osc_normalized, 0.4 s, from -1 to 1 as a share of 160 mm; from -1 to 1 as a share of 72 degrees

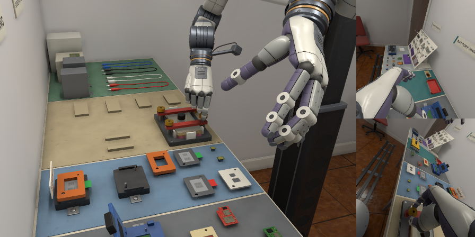R 297 0 66, -1 0 -100, 42 91 -1, 11, tips 16 28 124, 15 62 125, 6 45 63, -10 42 56, -22 41 51. L 447 428 306, 70 -12 -70, -3 -99 13, 96, tips 15 12 123, 21 -106 124, 4 -106 125, -13 -107 122, -28 -104 102. Base. Camera 674 750 480, -33 -83 -46, -93 36 3

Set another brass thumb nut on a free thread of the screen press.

[-0.001, 0.001, -0.017, 0.000, 0.000, 0.000, 1.00, -0.006, 0.004, -0.001, 0.000, 0.000, 0.000, 0.000, 0.000, 0.000, 0.000, 0.000, 0.000, 0.000, 0.000, 0.000, 0.000, 0.000, 0.000, 0.000, 0.000, 0.000, -1.00, 0.000, 0.000, 0.000, 0.000, 0.000, 0.000, 0.000, 0.000, 0.000, 0.000, 0.000, 0.000, 0.000, 0.000, 0.000, 0.000, 0.000, 0.000]
